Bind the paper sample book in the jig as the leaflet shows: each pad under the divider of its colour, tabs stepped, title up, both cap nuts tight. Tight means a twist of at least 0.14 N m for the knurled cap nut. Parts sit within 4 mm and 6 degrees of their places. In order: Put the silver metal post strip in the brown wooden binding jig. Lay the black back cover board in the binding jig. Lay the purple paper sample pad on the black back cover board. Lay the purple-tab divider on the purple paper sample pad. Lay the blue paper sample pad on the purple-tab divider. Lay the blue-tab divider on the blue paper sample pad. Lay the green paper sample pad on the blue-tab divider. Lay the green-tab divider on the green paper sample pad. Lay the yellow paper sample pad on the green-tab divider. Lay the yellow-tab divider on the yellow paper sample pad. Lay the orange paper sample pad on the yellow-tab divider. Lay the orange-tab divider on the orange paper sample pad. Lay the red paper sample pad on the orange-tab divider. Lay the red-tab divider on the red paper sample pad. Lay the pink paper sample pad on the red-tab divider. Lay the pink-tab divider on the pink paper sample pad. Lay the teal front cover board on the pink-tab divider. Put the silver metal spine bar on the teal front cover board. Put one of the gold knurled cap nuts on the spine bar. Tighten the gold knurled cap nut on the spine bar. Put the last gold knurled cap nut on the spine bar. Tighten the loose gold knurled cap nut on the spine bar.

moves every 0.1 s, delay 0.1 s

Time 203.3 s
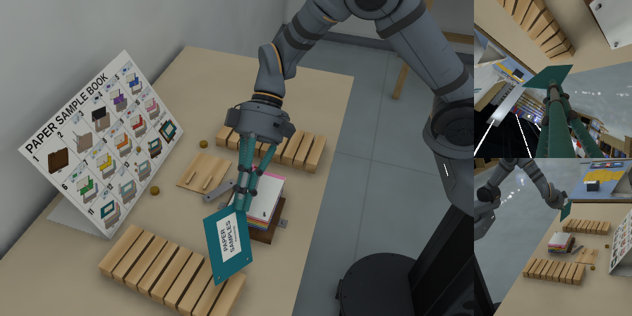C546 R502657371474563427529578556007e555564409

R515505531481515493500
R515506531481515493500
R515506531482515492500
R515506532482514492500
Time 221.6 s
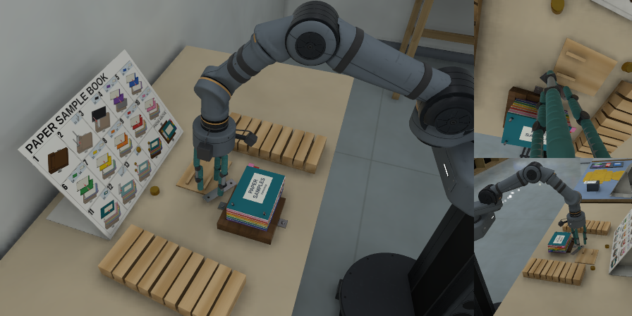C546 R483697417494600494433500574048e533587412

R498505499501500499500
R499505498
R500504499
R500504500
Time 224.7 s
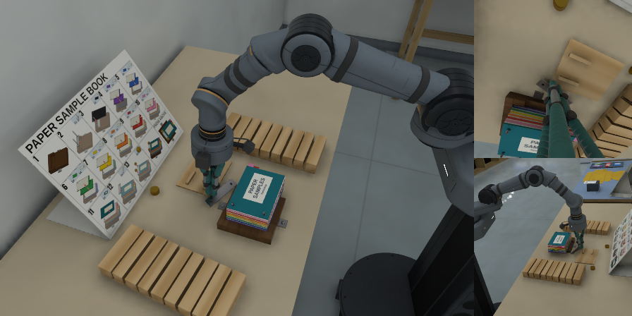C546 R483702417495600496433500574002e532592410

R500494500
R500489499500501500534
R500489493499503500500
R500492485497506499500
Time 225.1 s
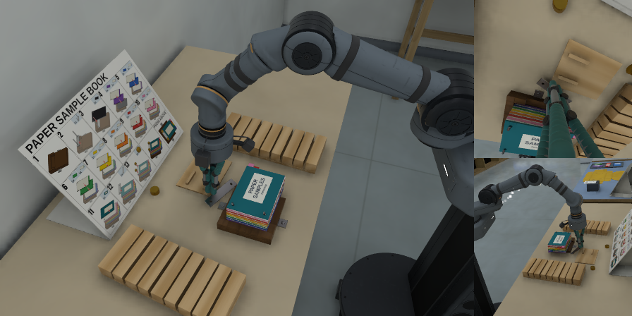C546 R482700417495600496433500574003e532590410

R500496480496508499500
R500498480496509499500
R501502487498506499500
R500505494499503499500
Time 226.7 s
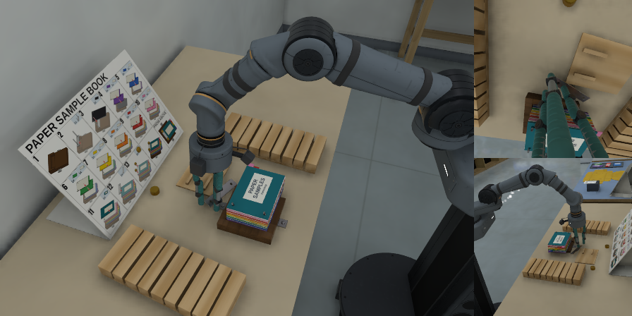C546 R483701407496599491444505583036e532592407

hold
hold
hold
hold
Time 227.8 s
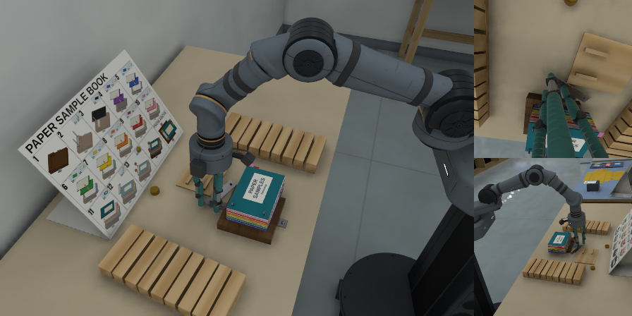C546 R483702406496600491444505583036e532592406

R500503496
hold
hold
R498500498
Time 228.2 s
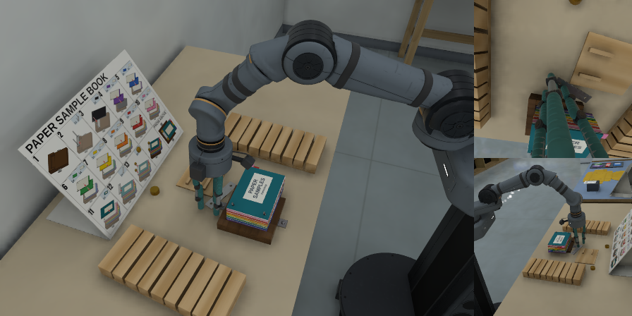C546 R483702405496600491444505583036e531593405

R496502495
R494502492
R492503490
R491502489
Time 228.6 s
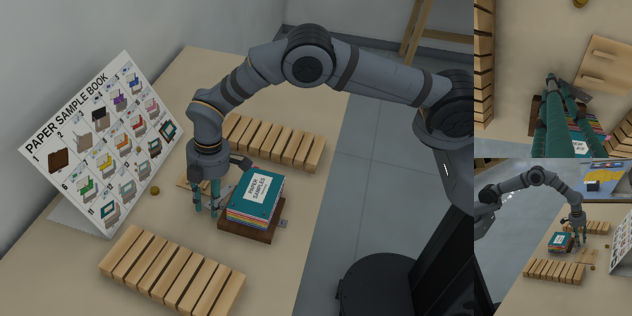C546 R481703403496600491444505583036e531594404

R492502489
R492502489
R492502489
R492502489
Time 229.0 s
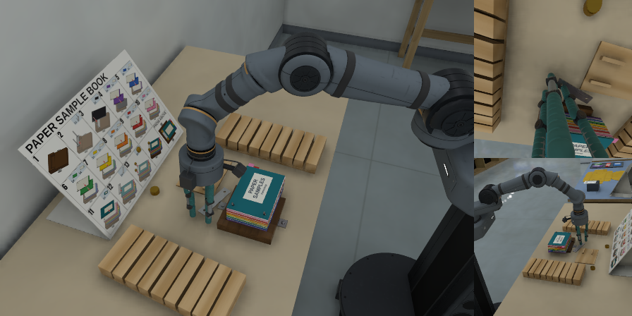C546 R477703399496600491444505583036e529597402

R492502489
R492502489499500501500
R491502489
R492502490
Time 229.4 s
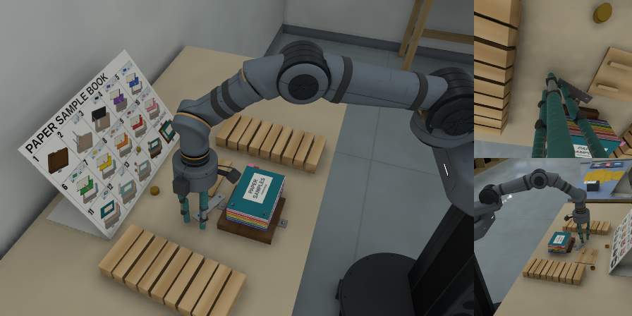C546 R474703394496600491444505583036e528599399

R493502490
R495502493
hold
hold
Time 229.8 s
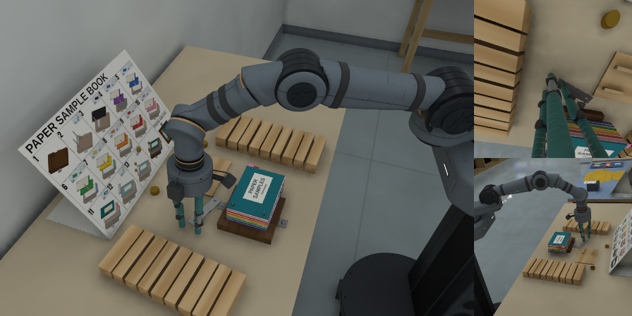C546 R472703391496600491444505583036e527602398

R499501499499500500512
R499495500500499500500
R501489503501498500500
R504489511502493499500
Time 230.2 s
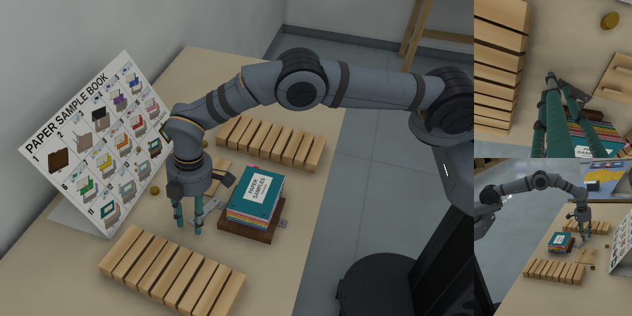C546 R471701391496600491443505582046e527602398

R508493519503488499500
R508497524505485498500
R508499523505485498500
R507499517504489498500
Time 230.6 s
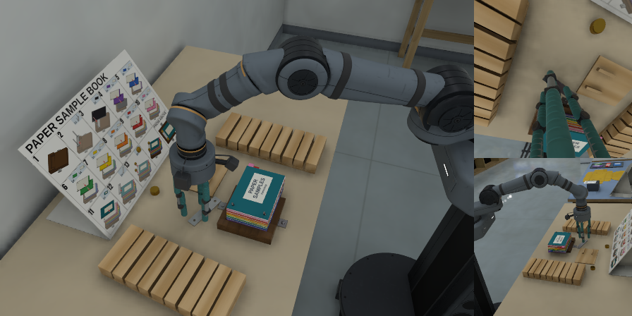C546 R474699400499600496429502571048e528598400

R505499511503493499500
R502499505
R500500502
R500500501500500500500
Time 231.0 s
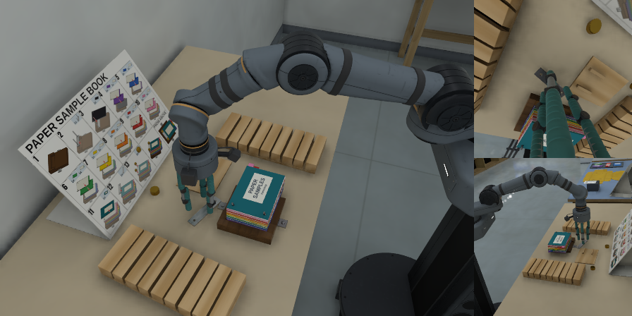C546 R476698403500600499423500564048e528596402

hold
hold
R500500499
R500503499
R500505500500499500500
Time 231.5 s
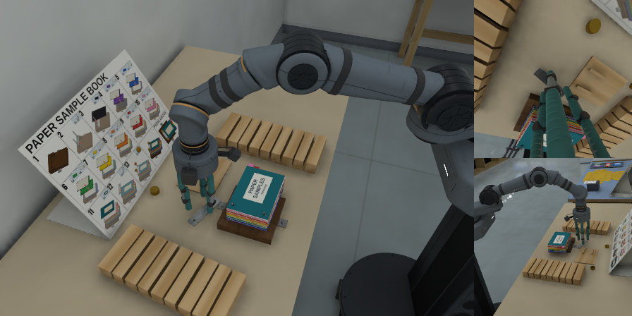C546 R476698404500600499423500564048e528596402

R500506500
R500506500
R500506500
R500505500
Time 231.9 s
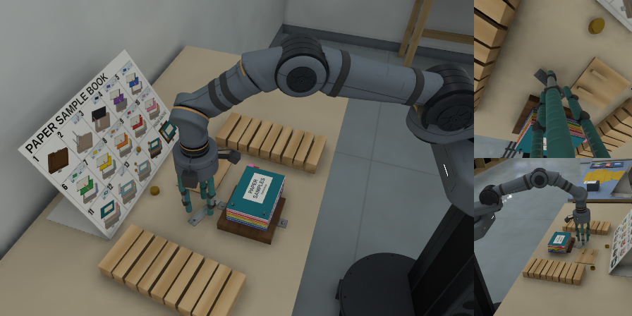C546 R476701403500600499423500563048e527598402

R500505500
R500505500
R500505500
R500505500
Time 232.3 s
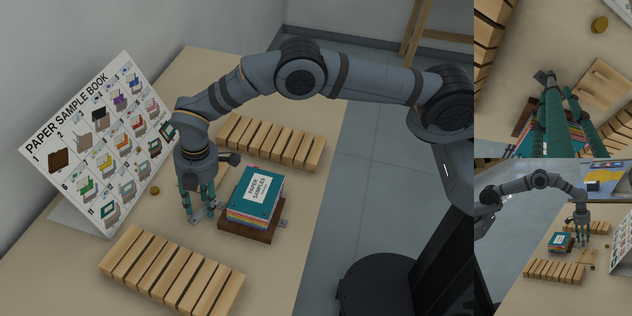C546 R476703403500600499423500563048e527599402

R500504500
R500504500
R500504500
R500500500
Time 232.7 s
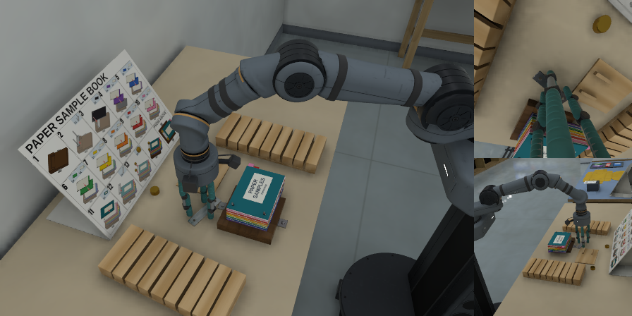C546 R476704404500600500423500564048e527600402

hold
hold
hold
hold
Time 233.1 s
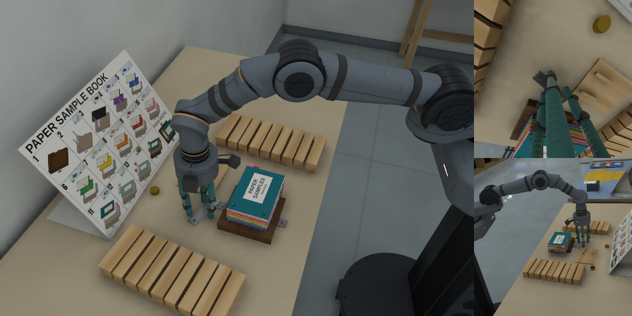C546 R476704404500600500423500563048e527600402

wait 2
R501500501500499500460
R501500501500499500460
R500500500500500500460
R500500500500500500460
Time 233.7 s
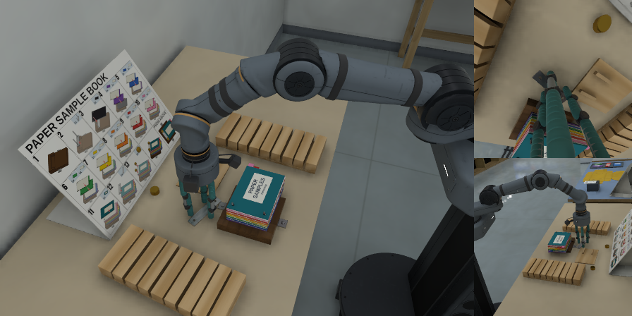C546 R477704404500600499422500563043e527600402

R500500500500500500463
hold
hold
hold
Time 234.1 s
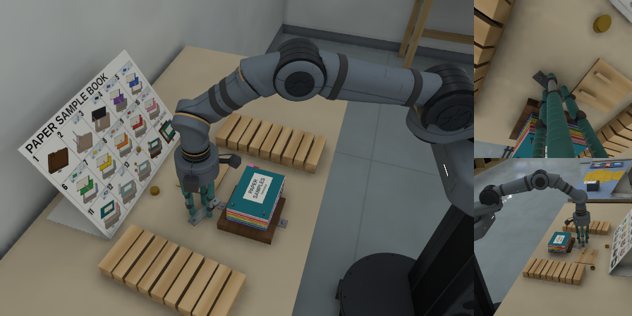C546 R477704404500600499422500563035e527600402

hold
hold
R500492500
R500483501500501500500
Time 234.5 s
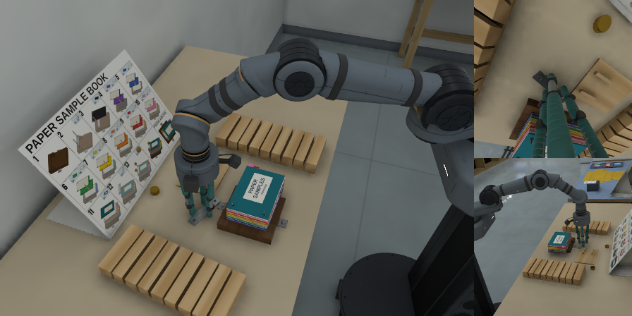C546 R477704404500600499422500563035e527600402

R502473501500506500500
R505466502500513499500
R510462501500521499500
R516462500500527499500
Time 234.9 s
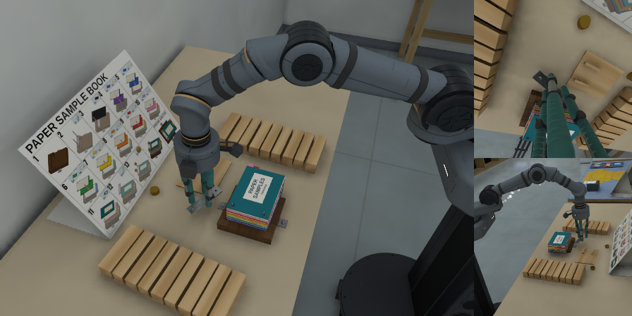C546 R478691404500600499432500573035e529591402

R528469497500534499500
R539478495500539499500
R543485493500540499500
R542488493500539499500
